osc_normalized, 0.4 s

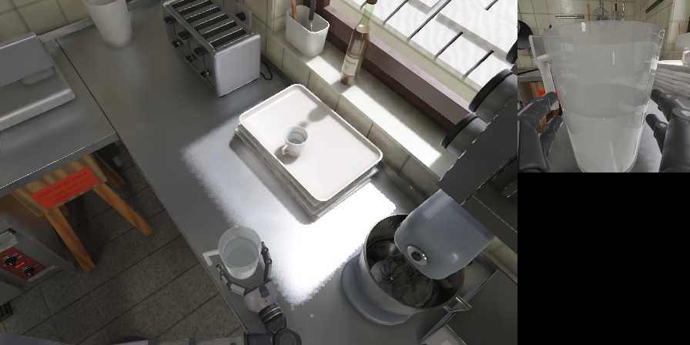R 424 -481 65, 80 61 0, 61 -80 0, 118, tips 18 -67 147, 18 67 147, -18 66 147, -18 -66 147. Camera 113 -565 1025, 53 7 -84, 15 -99 1

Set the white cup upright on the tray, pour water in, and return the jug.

[-0.262, -0.158, -0.006, -0.003, 0.004, -0.129, -1.00, 0.000, -0.014, 0.000, 0.000, 0.012, 0.000, 0.000, 0.016, -0.001, 0.000, -0.016, 0.000]
